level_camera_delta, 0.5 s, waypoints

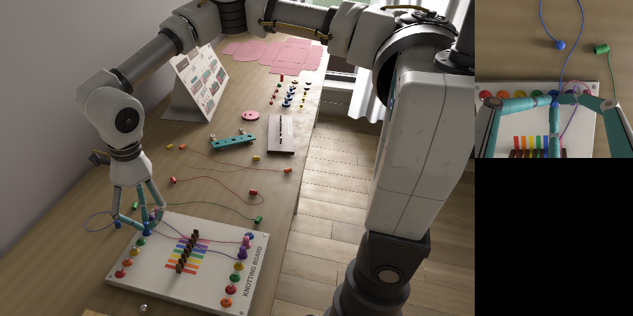R -206 599 563, 2 100 3, 72 -4 69, 7, tips 0 -10 198, 9 6 199, -9 5 199. Base. Camera 645, 0 59 81, 100 -1 0

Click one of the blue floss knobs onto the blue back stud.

R501520501500500500521t500522491i470481484m530483484 B500500500
